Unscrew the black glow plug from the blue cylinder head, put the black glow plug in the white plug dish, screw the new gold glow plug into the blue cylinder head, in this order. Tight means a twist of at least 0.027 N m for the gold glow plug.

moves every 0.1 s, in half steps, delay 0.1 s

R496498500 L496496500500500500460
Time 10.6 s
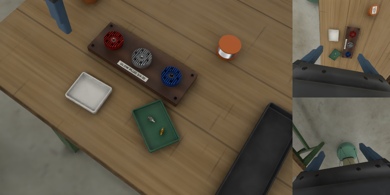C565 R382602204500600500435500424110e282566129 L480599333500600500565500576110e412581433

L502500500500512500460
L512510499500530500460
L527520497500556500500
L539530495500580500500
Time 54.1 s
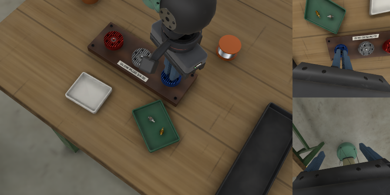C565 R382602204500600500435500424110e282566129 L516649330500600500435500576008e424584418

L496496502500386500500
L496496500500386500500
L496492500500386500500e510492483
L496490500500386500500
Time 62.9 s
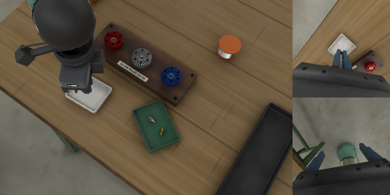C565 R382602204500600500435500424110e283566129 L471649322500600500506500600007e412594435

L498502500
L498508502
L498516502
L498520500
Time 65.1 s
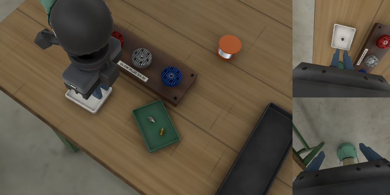C565 R382602204500600500435500424110e282566129 L481646318501600499561500579013e416589430

L584492454495598495500
L582496454493596495500e547464425
L582498454493596495500
L575498459492588497500
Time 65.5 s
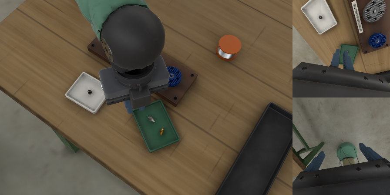C565 R382602204500600500435500424110e283566129 L499646308501600493598501521013e424583418

L563504465494574497500
L543510477496552498500
L520516488498526498500
L504514498500508500500
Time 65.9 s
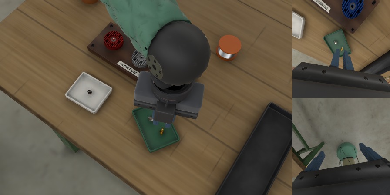C565 R382602204500600500435500424110e282566129 L511648302497599490597500475013e431581406

L498506502
L496500500
hold
hold
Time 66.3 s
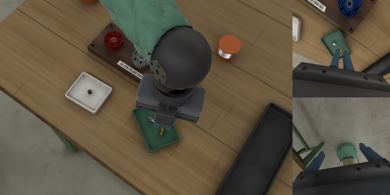C565 R382602204500600500435500424110e282566129 L511650302497599490596500473013e432581405

hold
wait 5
L498496502e506494487
hold
hold
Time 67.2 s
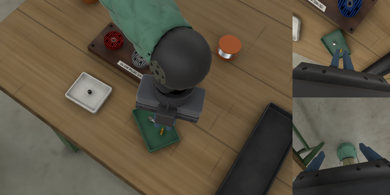C565 R382602204500600500435500424110e282566129 L511650302497599490596500474013e432581405

hold
L498502500500502500500
L498508500500504500500
L498516502500504500500
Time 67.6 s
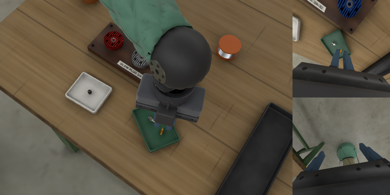C565 R382602204500600500435500424110e282566129 L511650302497599490596500473013e432581405

L496522502500504498500
L496520502
L496514500500502500500
L498506500
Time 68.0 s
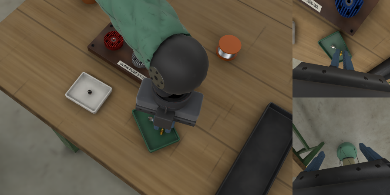C565 R382602204500600500435500424110e282566129 L511655302497599490596500471013e432582405

hold
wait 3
L498496500500500500487
hold
hold
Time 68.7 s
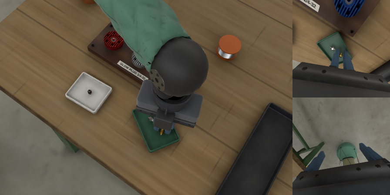C565 R382602204500600500435500424110e282566129 L511657302497599490595500470013e432582404

hold
hold
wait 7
L496472500500502500500
L496444502502508498500e506484485
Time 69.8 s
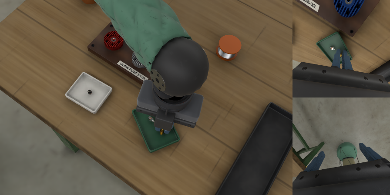C565 R382602204500600500435500424110e282566129 L511657302496599490595500470008e432582404

L498424516515522492500e504474484
L500422534530538485500e504466480
L502440547541546481500
L504460551544548473500
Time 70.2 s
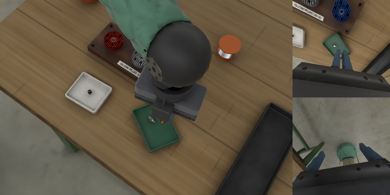C565 R382602204500600500435500424110e282566129 L511644305501600500590499456008e431578405

L506476549544544467500
L508480547545538463500
L509484543543532461500e499514506
L509484541542526457500e497518512
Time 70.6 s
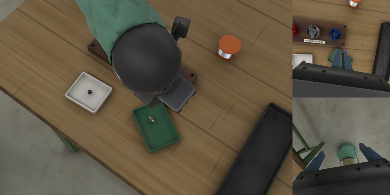C565 R382602204500600500435500424110e283566129 L513638315526593526572499430008e429576407

L508488537538520454500
L506486533538518452500e499524508
L506488531536514452500e499528510
L506492531534512452500e499526508
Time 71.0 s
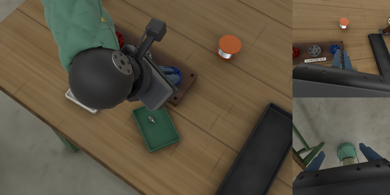C565 R382602204500600500435500424110e282566129 L515636323558570542559500419008e427580413

L505494529532512450500e499532508
L503502529532512450500e499536508
L499516524525508459500e504536498
L498530518518506472500e507534493
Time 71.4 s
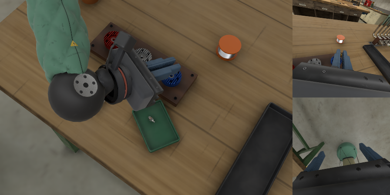C565 R382602204500600500435500424110e283566129 L517635329580535549552500414008e426587417

L497532512510504485500
L495526505
L496512502500500498500
L498506500
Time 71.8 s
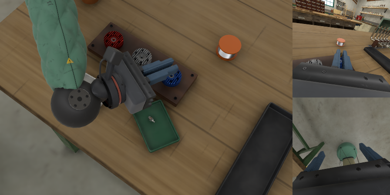C565 R382602204500600500435500424110e283566129 L517642332585519548549501413008e425592418

L498500500
hold
hold
L498498500
L498500498
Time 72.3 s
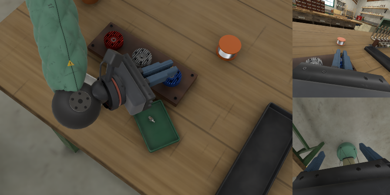C565 R382602204500600500435500424110e283566129 L517643332585519549550500413008e426592417

L498502496
L498504496
L498504498
L498504498
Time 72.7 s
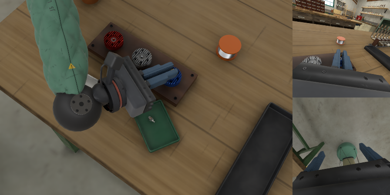C565 R382602204500600500435500424110e283566129 L517644331585519549550500413008e426592416

L498502500
L498502500
hold
hold
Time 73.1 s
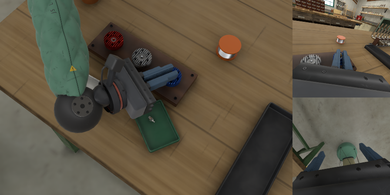C565 R382602204500600500435500424110e283566129 L517646331585519549550500413008e427593416

hold
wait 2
L498496500500500500510
L498496500500500500507
hold
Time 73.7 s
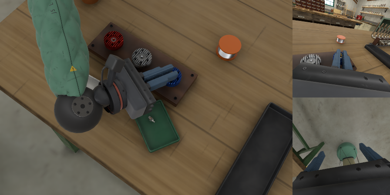C565 R382602204500600500435500424110e283566129 L517646331585520549549500413013e427593416

hold
L496488502500498500500
L496476502500494500500
L495470507495474505500
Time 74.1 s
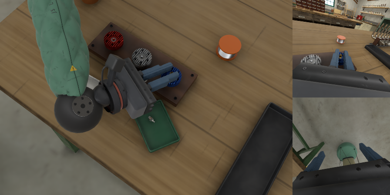C565 R382602204500600500435500424110e283566129 L517645331585520549550500414015e427593416

L492476513486442512500e544478423
L489484511484430516500
L488492503488446513500e540480420
L489498505491462509500e528456433
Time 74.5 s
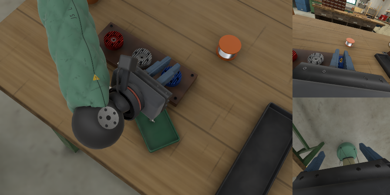C565 R382602204500600500435500424110e282566129 L516642333560531574578500437015e432589406

L491494505491468505500e522432436
L491488505492470503500e520434434
L490492503493472505500e518442434
L490496503491466505500e517444429
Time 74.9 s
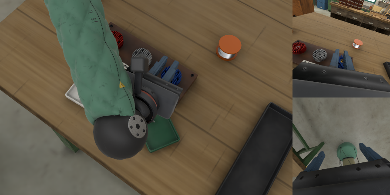C565 R382602204500600500435500424110e282566129 L515642334541537583590499456015e436578395

L490496503483448504500e519438412
L485494504477430505500e518438401
L482492500473420503500e515450405
L482496496470412498500e514474421
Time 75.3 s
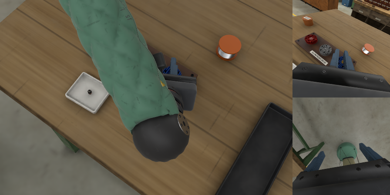C565 R382602204500600500435500424110e283566129 L513642335505549587600500494015e438565382

L485498492469410492500e512498447
L485500492471410488500e512514471
L485496490476408485500e509522491
L489494489478410483500e505544523
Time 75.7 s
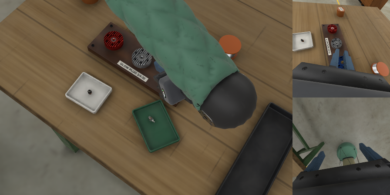C565 R382602204500600500435500424110e283566129 L510642333459566563583499556015e439561374

L494496485480410479500e502570553
L497498490485408476500e494568568
L501498490489408473500e487560573
L503496490493408471500e481548574
